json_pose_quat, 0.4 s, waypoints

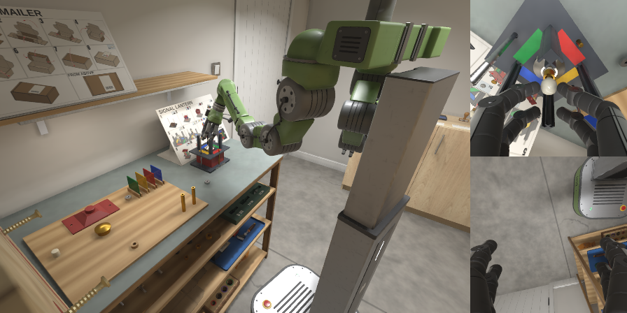R 164 -464 89, 0 0 -100, 0 100 0, 126, tips 18 -74 147, 18 74 147, -18 74 147, -18 -74 147. L 638 132 148, 19 32 -93, -86 51 0, 20, tips 18 18 147, 18 -18 147, -18 -18 147, -18 19 146. Base. Camera -272 745 635, 66 -58 -48, -65 -76 3
{"right": {"position": [0.164, -0.464, 0.089], "rotation": [0.002, 0.001, -1.000, 0.000], "gripper": 0.126, "thumb": [0.018, -0.074, 0.147], "index": [0.018, 0.074, 0.147], "middle": [-0.018, 0.074, 0.147], "ring": [-0.018, -0.074, 0.147]}, "left": {"position": [0.638, 0.132, 0.148], "rotation": [0.164, -0.488, 0.852, 0.096], "gripper": 0.020, "thumb": [0.018, 0.018, 0.147], "index": [0.018, -0.018, 0.147], "middle": [-0.018, -0.018, 0.147], "ring": [-0.018, 0.019, 0.146]}, "base": [0.000, 0.000, 0.000]}

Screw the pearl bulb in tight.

{"right": {"position": [0.164, -0.463, 0.090], "rotation": [-0.002, 0.001, -1.000, 0.001]}, "left": {"position": [0.642, 0.129, 0.148], "rotation": [0.178, -0.357, 0.915, 0.067], "gripper": 0.002, "thumb": [0.018, 0.010, 0.145], "index": [0.018, -0.007, 0.143], "middle": [-0.018, -0.008, 0.144], "ring": [-0.018, 0.009, 0.143]}}
